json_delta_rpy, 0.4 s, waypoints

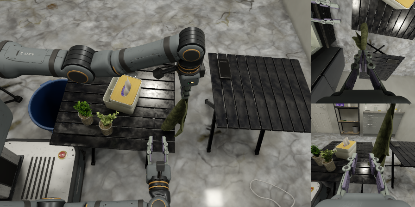R 613 40 698, 0 99 -17, 100 0 0, 34. L 694 162 841, 13 0 -99, -13 99 -2, 2. Camera 540 -233 1470, 8 49 -87, 100 -1 8

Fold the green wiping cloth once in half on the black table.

{"right": {"position": {"x": 0.0, "y": 0.4, "z": 0.0}, "rotation": {"roll": -0.1, "pitch": 0.0, "yaw": 0.7}}, "left": {"position": {"x": 1.3, "y": 0.9, "z": 0.8}, "rotation": {"roll": 0.1, "pitch": 0.0, "yaw": 0.0}, "grip": 0.00}}
